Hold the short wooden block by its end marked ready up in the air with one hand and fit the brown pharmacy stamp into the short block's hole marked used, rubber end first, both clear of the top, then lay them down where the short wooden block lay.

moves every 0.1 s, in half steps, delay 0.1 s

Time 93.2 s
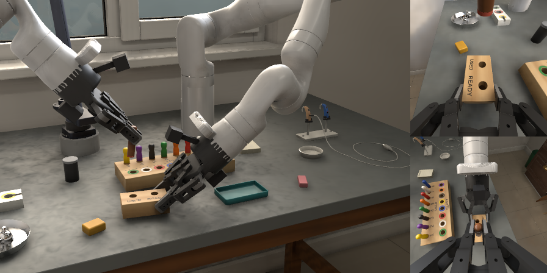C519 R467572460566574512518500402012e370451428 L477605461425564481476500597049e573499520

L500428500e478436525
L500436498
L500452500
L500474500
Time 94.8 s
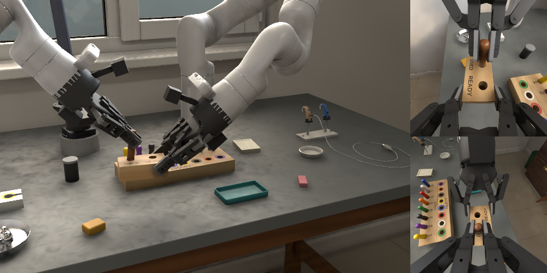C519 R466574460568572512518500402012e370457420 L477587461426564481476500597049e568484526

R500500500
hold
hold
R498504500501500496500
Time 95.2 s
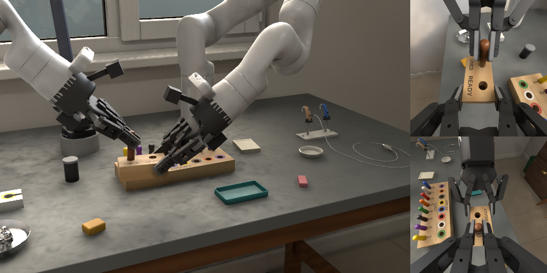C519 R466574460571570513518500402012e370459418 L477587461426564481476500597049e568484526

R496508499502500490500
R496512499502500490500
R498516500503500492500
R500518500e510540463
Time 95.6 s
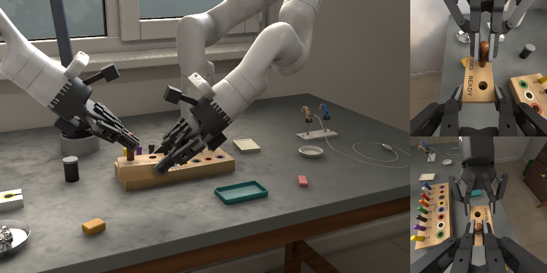C519 R465576460574566513518500402012e370468408 L477587461426564481476500597049e568484526

R500516500e510528477
Re508512491
hold
hold
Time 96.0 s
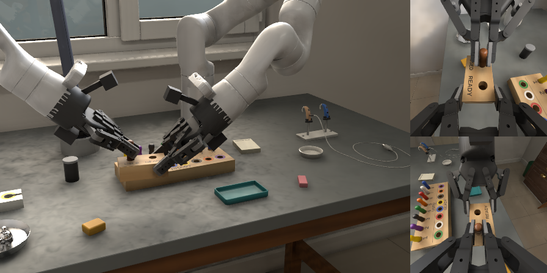C519 R465579460575565514518500402012e371471404 L477587461426564481476500597049e568484526

R500500500498500500524
hold
hold
hold
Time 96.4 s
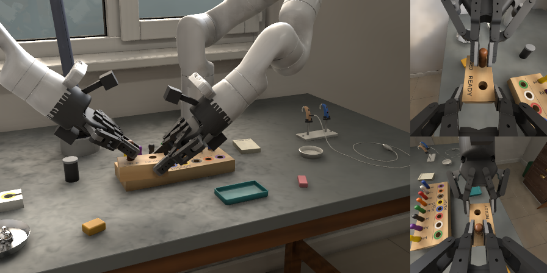C519 R465579460575565513518499402032e372471405 L477587461426564481476500597049e568484526

R498498500 L502502500
R496484499499500506500 L504522499
R492468497498500512500 L509542497500502500500
R490460496498500514500 L519546497
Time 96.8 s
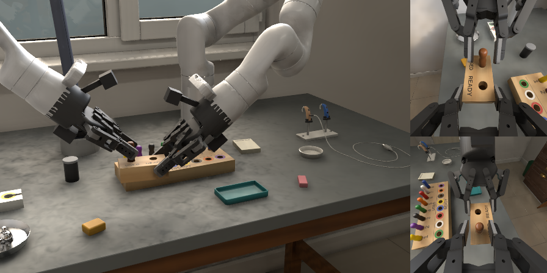C519 R465578460574566513518499402036e371468408 L478589461426564481476500597049e569485526

R486458498497500516500 L529540497
R486458498497500516500 L533540497500502500500
R488458498497500516500 L521538497
R490458498497498516500 L512538498
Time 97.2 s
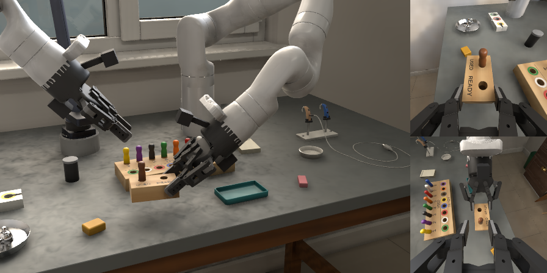C519 R462569459566574511517499402036e363449431 L483598460425564482477500597049e573494524

R490460498498498514500 L506534499
R490468496498500512500 L502528500
R492478497499500508500 L500518500
hold
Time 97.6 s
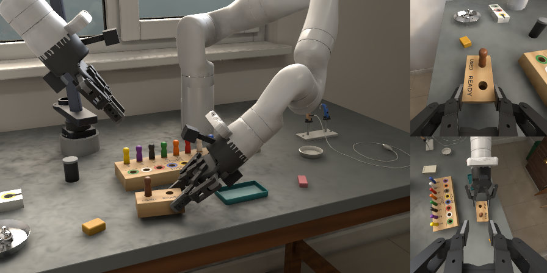C519 R460560459557581510518499402036e358438457 L485607460425564483478500597049e575501521

R500498500
hold
hold
L500500500500500500517
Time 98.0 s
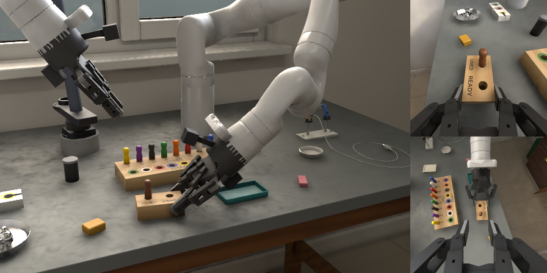C519 R459559459557582510518499402036e358438457 L485607460425564483478500597049e575501521

hold
hold
hold
L504492501
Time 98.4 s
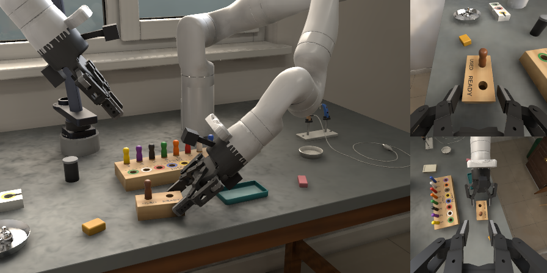C519 R459559459557582510518499402036e358438457 L485607460425564483478500597066e575501521

L514472502
L524452504
L531438507
L541434511e491442543
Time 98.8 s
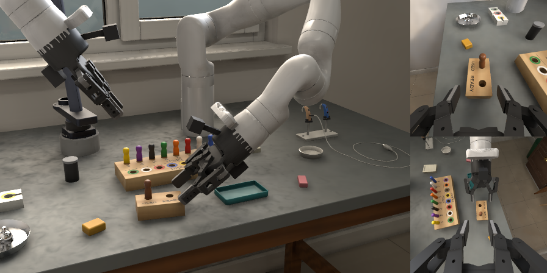C519 R459559459557582510518499402036e358438457 L489598461425564483477500597066e575494527

L553432511e492444547
L551440512
L539456508
L521474506
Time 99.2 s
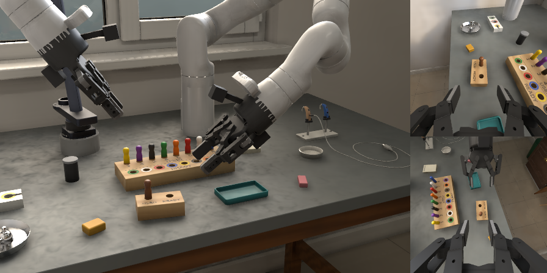C519 R459559459557582510518499402036e358438457 L500585463425564482477500597066e574484536

L510490502500500500500
hold
hold
hold
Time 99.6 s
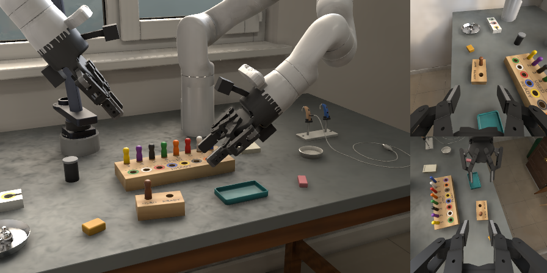C519 R459559459557582510518499402036e358438457 L501583463426564482477500597066e574483537

hold
hold
hold
hold
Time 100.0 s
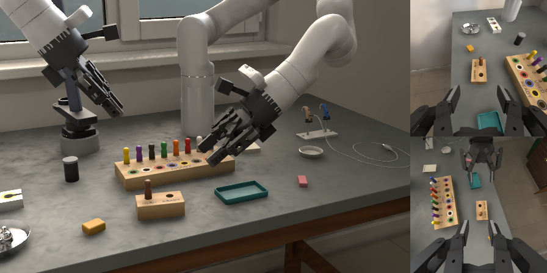C519 R459559459557582510518499402036e358438457 L501583463425564482477500597066e574483537

hold
hold
hold
hold
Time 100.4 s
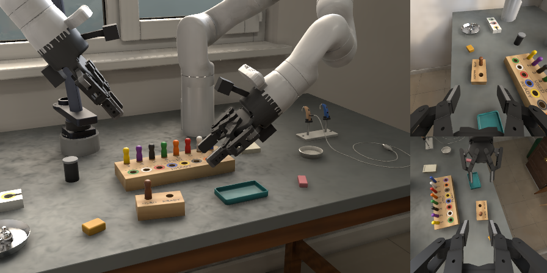C519 R459559459557582510518499402036e358438457 L501583463425564482477500597066e574483537

done
